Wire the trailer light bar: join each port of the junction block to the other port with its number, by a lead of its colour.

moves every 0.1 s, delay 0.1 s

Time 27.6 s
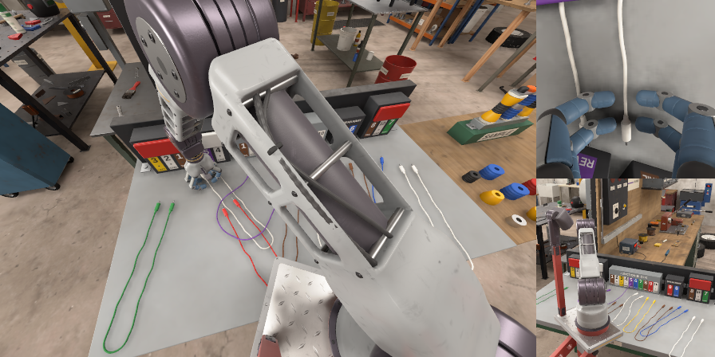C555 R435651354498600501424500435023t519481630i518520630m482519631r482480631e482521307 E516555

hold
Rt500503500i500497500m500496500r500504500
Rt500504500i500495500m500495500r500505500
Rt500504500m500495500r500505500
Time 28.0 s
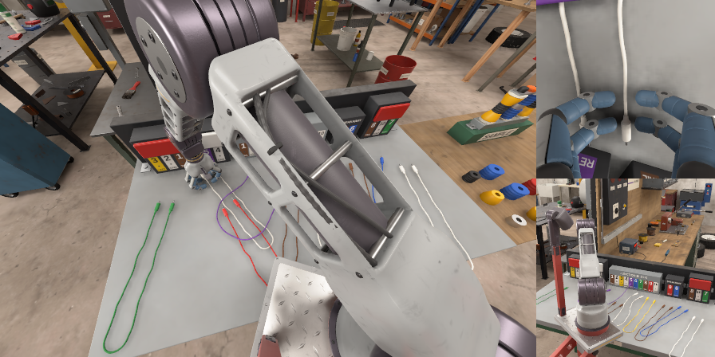C555 R435651354498600501424500435020t519482630i518518630m482518631r482482631e482521307 E516555

Rt500503500i500495500m500495500r500505500
Rt500503500i500495500m500495500r500505500
Rt500503500i500495500m500495500r500505500
Rt500503500i500495500m500500499r500501500
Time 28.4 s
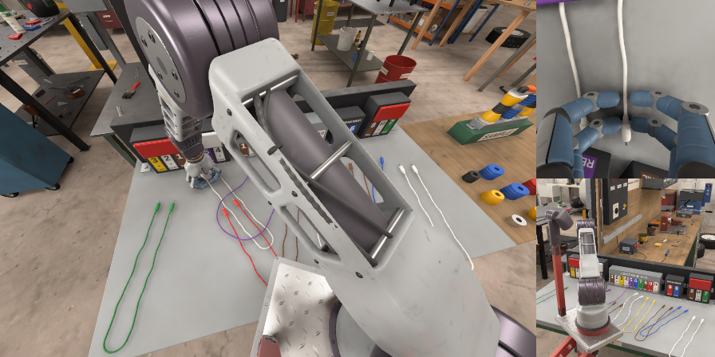C555 R435651354498600501424500435010t519487630i518512631m482512631r482487631e482521307 E516555

Rt500504500i500495500m500500499r500500499
R500501500t500504500i500495500
Rt500504500i500495500
Rt500504500i500495500
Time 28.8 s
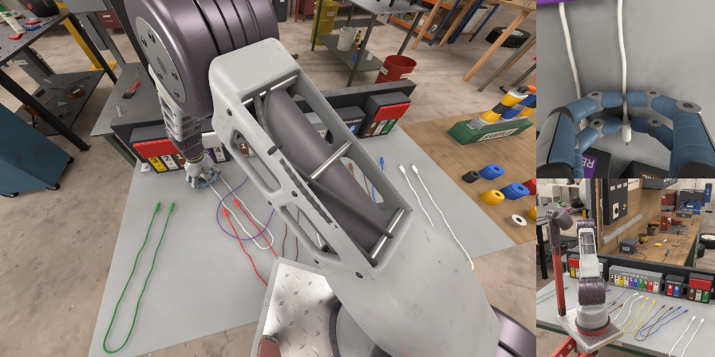C555 R435651354498600501424500435000t519491631i518507631m482513631r482487631e482521307 E516555

Rt500504500i500495500
Rt500500499i500499499
Rt500507495i500488492m500488494r500512494
Rt500515489i500478483m500478486r500522486
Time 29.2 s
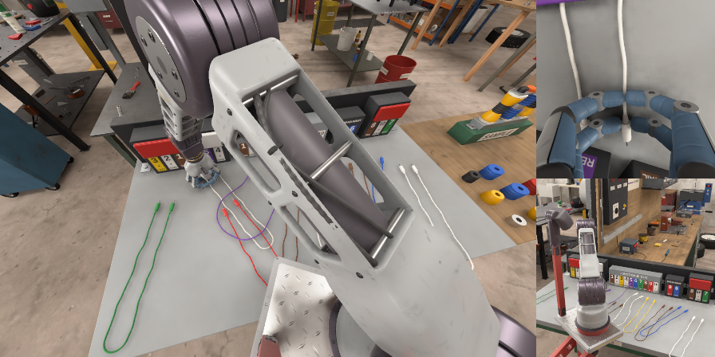C555 R435650354499600501424500435000t519491631i518506631m482512630r482488630e482521307 E516555

Rt500519485i500472476m500473479r500528479
R501498498
R501494495
R501487492
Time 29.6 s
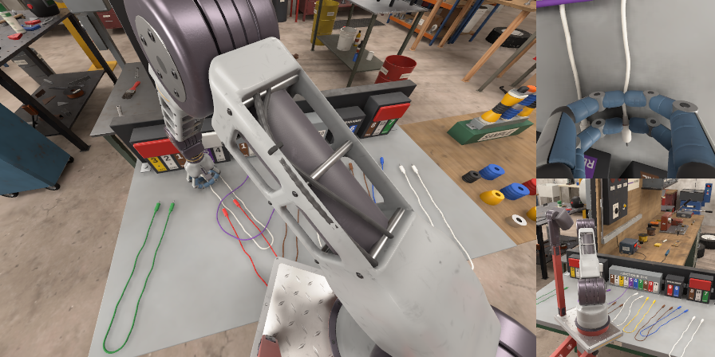C555 R435650354499600501424500435000t519492630i518505630m482510629r482489629e483521307 E516555

R500482490
R499475491500503499500
R497469492500507499500
R491464492500510500500
